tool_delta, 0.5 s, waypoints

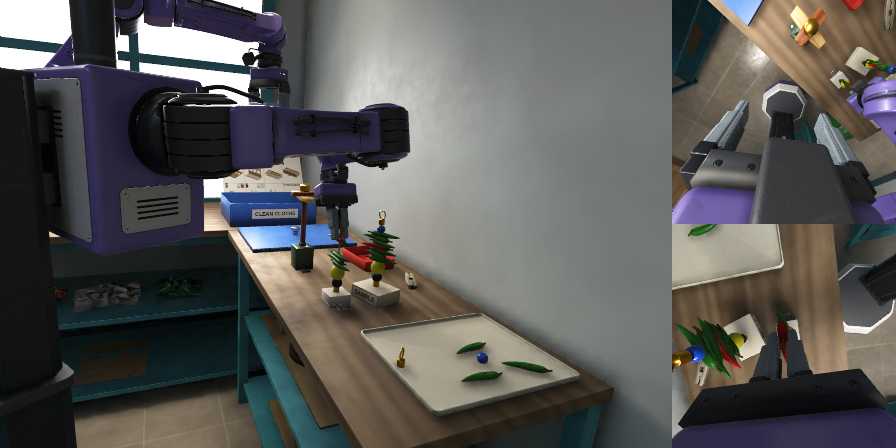R 24 249 953, 15 93 -35, -92 0 -40, 13. L -182 -18 1119, 0 100 0, 81 0 -58, 94. Base. Camera 426, 1 23 97, 100 -6 0

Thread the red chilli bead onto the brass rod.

R489501527500500500512 L501500500
